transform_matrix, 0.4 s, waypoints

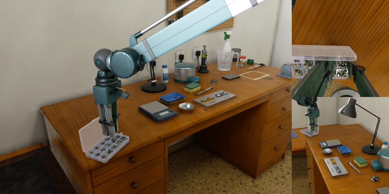R 1106 -239 803, -1 0 -100, -32 -95 0, 32. Camera 783 647 1345, 17 -90 -39, -98 -18 -3
matrix: 0.947 -0.320 -0.006 1.106 -0.320 -0.947 -0.001 -0.239 -0.006 0.003 -1.000 0.803; gripper: 0.032

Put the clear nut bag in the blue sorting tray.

matrix: 0.947 -0.320 0.003 1.108 -0.320 -0.947 0.001 -0.240 0.002 -0.001 -1.000 0.796; gripper: 0.028
